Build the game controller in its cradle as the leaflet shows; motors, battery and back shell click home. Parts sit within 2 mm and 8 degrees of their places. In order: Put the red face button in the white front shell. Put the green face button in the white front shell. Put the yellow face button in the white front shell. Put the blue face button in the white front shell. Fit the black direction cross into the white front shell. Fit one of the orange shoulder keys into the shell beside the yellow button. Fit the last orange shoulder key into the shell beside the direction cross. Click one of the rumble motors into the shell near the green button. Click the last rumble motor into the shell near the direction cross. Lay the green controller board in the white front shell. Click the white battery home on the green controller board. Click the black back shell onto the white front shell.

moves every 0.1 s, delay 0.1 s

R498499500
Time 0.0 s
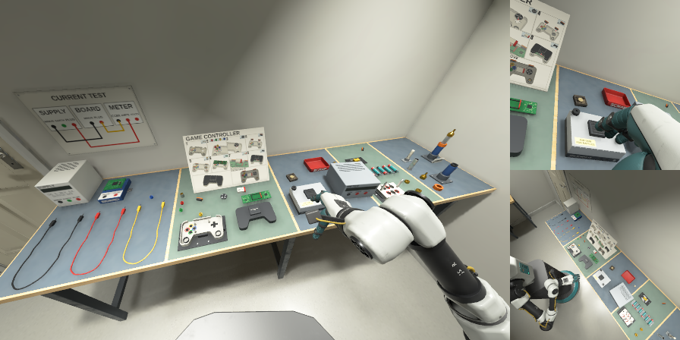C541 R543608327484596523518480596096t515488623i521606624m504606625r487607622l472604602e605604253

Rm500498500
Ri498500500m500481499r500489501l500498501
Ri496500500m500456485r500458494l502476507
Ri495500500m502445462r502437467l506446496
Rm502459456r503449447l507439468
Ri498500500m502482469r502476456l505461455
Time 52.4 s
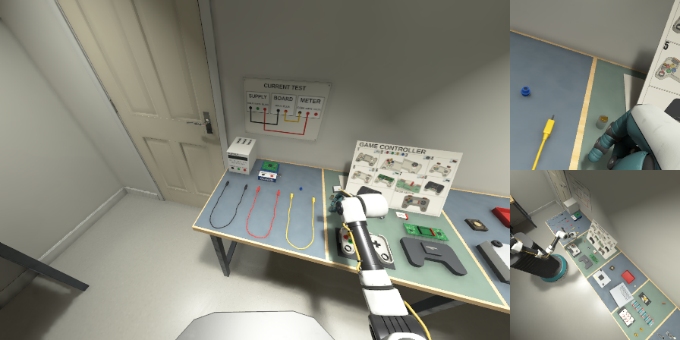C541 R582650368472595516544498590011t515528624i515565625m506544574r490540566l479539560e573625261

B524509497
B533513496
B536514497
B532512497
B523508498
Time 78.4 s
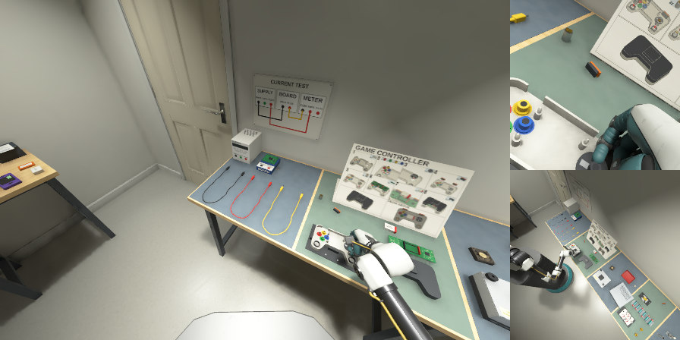C541 R591667331486599509540497592002t518534606i519557607m507544565r490542558l478541553e589619223

Rt500497500i499503500
Rt500497500
hold
Ri500501500
R500498500
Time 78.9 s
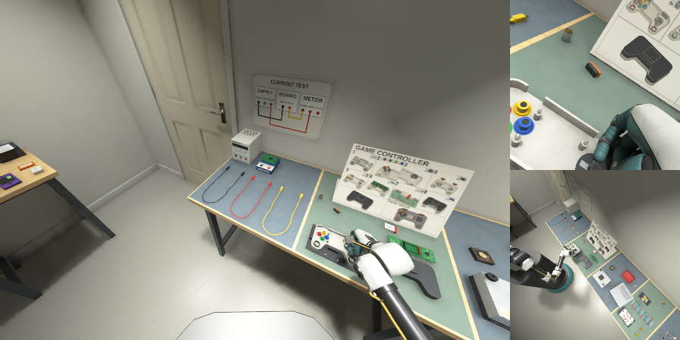C541 R591667331486599509540497592006t518531606i518560608m507544565r490542558l478541553e589619223

R500497500t500498500
R499492500
R499485500t500501500i500501500m500499504r500500502l500500502
R499473500m500500506r500501503l500500503
R499466500i500501500m500500506r500498506l501498505
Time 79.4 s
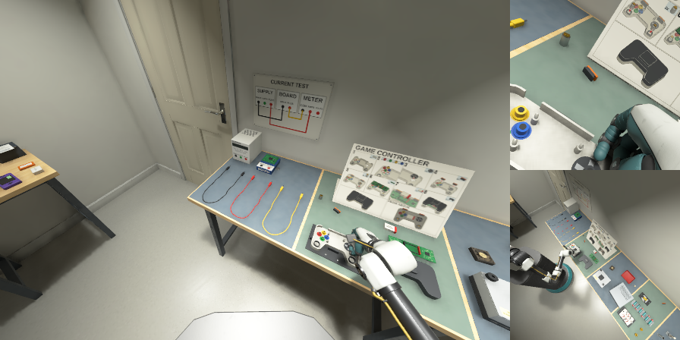C541 R591663331486599509540497592006t518531606i518561608m507543567r490542559l478541554e592618223

R499474500m499500505
Rm499500504r500499502l500500502
R498498501r500500502l500500502
Rr500500502
hold
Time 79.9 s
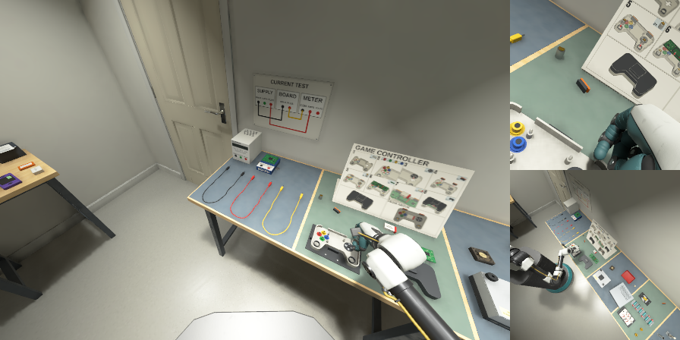C541 R591655331486599509540497592006t518532606i518562608m506543574r490541565l478540559e599611224

Rt500499501i499502502
Rt500493509i497510511
Rt501478517i497526517
Rt501465516i497535513
Rt499468508i500528505
Rt497478500i501517498
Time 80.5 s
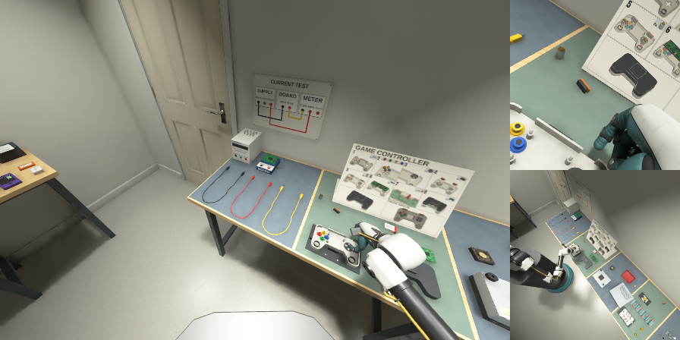C541 R591655331486599509540497592040t519511623i514588625m506544574r490541566l479539560e599611224

Rt497489498i501507498
hold
hold
R500490505500503501500
R501481511501506502500
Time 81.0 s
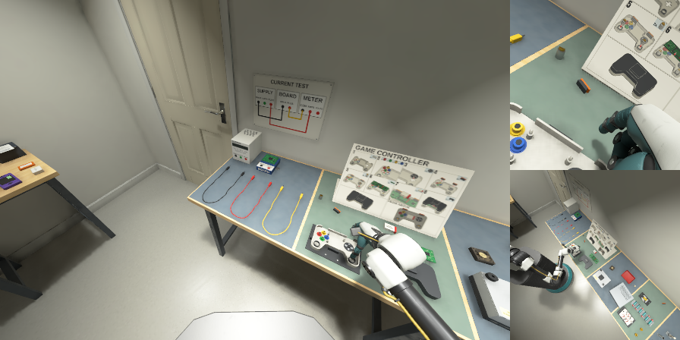C541 R591655331486599509540497592072t515488623i515605623m506544574r490541566l479539560e599611224

R502479525502511504500
R504485536502515505500t500505501i500490502
R504492544503517506500t500512501i500481502
R504497546503517506500t500515501
R503502545504517506500t500513500i500487500
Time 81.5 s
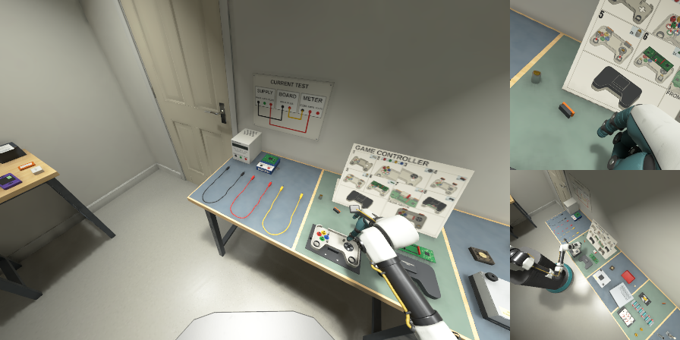C541 R593648345481597516557498582061t515493624i515596625m506544574r490541566l479539560e591620238

R504505544504517505500t500512500i500488500
R505510542505517504500t500513500i500488500
R504514539505517504500t500513500i500488500
R502520531505515503500t500511500i500488500
R502521522504513502500t500509500i500495500
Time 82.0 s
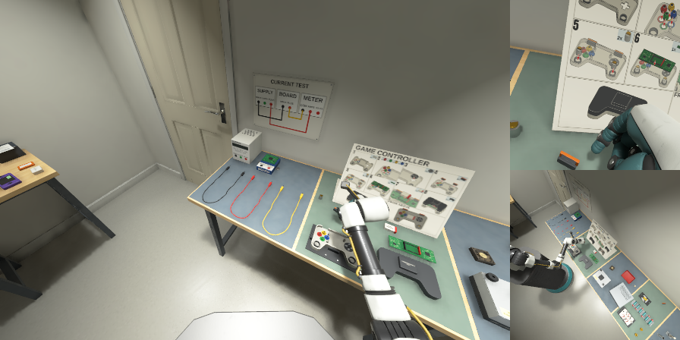C541 R595652367478593529579500562030t515514624i515575625m506544574r490541566l479539560e572626260

R501521512504510502500t500509500i500495500
R501516505503508501500t500499500i500497500
R500510500t500503499i500490498m500500499r500500499l500500499
Rt500501500i500498500m500500501r500499500l501500500
Rt500507499i500496499m500500499r500500499l500500499
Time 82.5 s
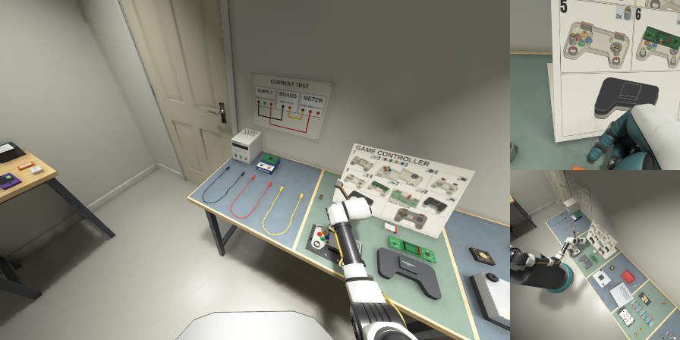C541 R596661374480591537588500548015t515523624i515563625m506543573r490541565l478539559e565627266

Rt500503501i500503501m500500501r500500501l500500501
Rt500502500i500498500
Rt501506498i501494498m500500498r500500498l501500499
Rt500501500i500502500m500500501r499500500l501500500
R499497499m500500501r500500501
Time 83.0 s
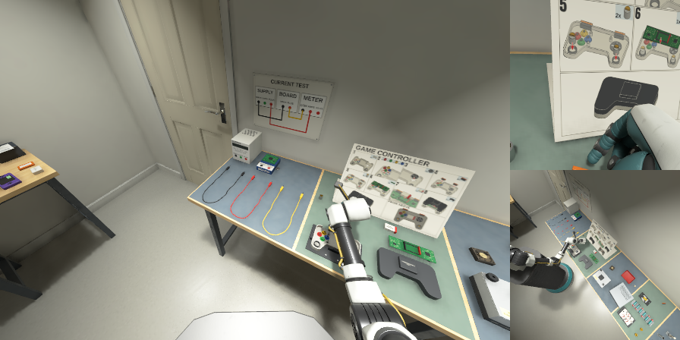C541 R596661374480591537588500548007t516530623i516560624m506543573r490540565l479539559e565627266

Rr500500501l500500501
hold
hold
R501500501501493500500i499500500
R501503504501488500500
